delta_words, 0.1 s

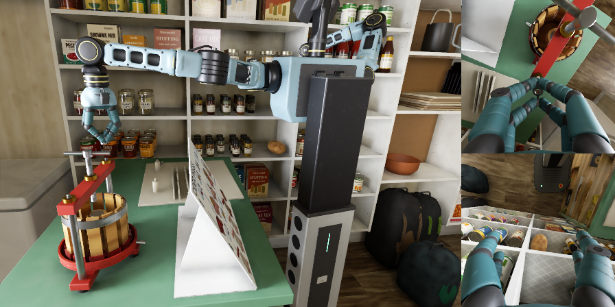R 375 149 1455, 0 100 0, -95 0 -32, 112, tips 19 -66 131, 19 66 131, -19 66 131, -19 -66 131. L -346 201 737, 0 100 0, -82 0 -57, 0, tips 18 6 130, 19 -7 131, -19 -7 130, -19 6 130. Base. Camera 507, 1 31 95, 100 -3 0

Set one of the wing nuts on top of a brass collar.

R right 0 L left 1 down 34 near 1 tipaway 0t500475483i500539468m500537470r500465470 B500500500
